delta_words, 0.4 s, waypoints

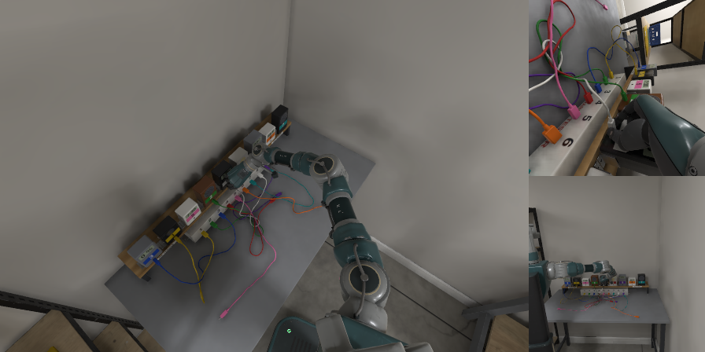R -145 992 616, -51 80 31, -51 1 -86, 0, tips 20 42 123, 16 62 126, 7 45 63, -10 43 56, -22 42 51. Base. Camera 1119, 0 83 55, 100 0 0

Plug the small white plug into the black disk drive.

R right 3 down 1 near 3 tipnear 1 cw 2 tipleft 1t500528485i507465483m500500500r500500500l500500500 B500500500
